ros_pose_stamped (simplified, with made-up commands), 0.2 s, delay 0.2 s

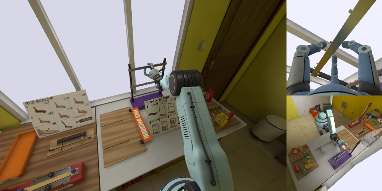R 825 -161 1161, 99 5 10, 10 -1 -100, 46, tips 0 -31 147, 27 16 146, -26 16 146. Base. Camera 47 180 1578, 70 -26 -66, -35 -94 0
pose: {position: {x: 0.8254, y: -0.1607, z: 1.1606}, orientation: {x: -0.491, y: 0.458, z: -0.515, w: 0.532}}
gripper: {position: 0.0460}
thumb: {thumb_x: 0.0000, thumb_y: -0.0313, thumb_z: 0.1466}
index: {index_x: 0.0266, index_y: 0.0160, index_z: 0.1456}
middle: {middle_x: -0.0261, middle_y: 0.0160, middle_z: 0.1462}
base: {forward: 0.0000, left: 0.0000, turn_left: 0.000}

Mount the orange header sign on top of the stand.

pose: {position: {x: 0.8232, y: -0.1609, z: 1.1605}, orientation: {x: -0.491, y: 0.458, z: -0.515, w: 0.532}}
gripper: {position: 0.0442}
thumb: {thumb_x: 0.0000, thumb_y: -0.0302, thumb_z: 0.1465}
index: {index_x: 0.0256, index_y: 0.0154, index_z: 0.1466}
middle: {middle_x: -0.0258, middle_y: 0.0154, middle_z: 0.1466}
base: {forward: 0.0001, left: 0.0000, turn_left: 0.000}
